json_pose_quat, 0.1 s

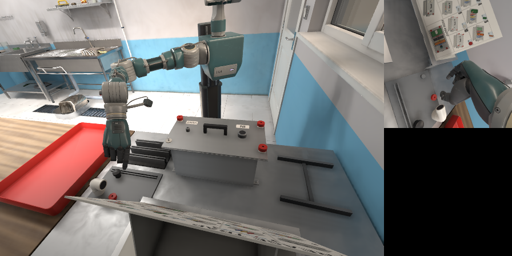R 544 -537 179, 4 -26 -97, 99 10 1, 23, tips 15 20 124, 15 73 126, 7 43 74, -10 40 66, -21 40 59. Base. Camera 1012 -395 587, -80 17 -58, 26 96 -9
{"arm": {"position": [0.544, -0.537, 0.179], "rotation": [0.101, 0.666, 0.734, -0.084], "gripper": 0.023, "thumb": [0.015, 0.020, 0.124], "index": [0.015, 0.073, 0.126], "middle": [0.007, 0.043, 0.074], "ring": [-0.010, 0.040, 0.066], "little": [-0.021, 0.040, 0.059]}, "base": [0.000, 0.000, 0.000]}

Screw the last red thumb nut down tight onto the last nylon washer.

{"arm": {"position": [0.545, -0.585, 0.149], "rotation": [0.114, 0.680, 0.718, -0.097], "middle": [0.006, 0.043, 0.073], "little": [-0.021, 0.040, 0.060]}}
